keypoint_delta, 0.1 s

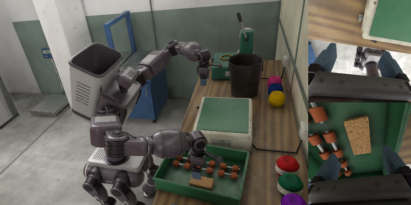R 90 917 894, 0 100 -1, -40 0 -92, 94. L 230 789 1555, 0 100 0, -31 0 -95, 94. Camera 1031, -7 51 86, 99 14 0

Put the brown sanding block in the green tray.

R479451513500500500499500500 L500500500500500500500500500
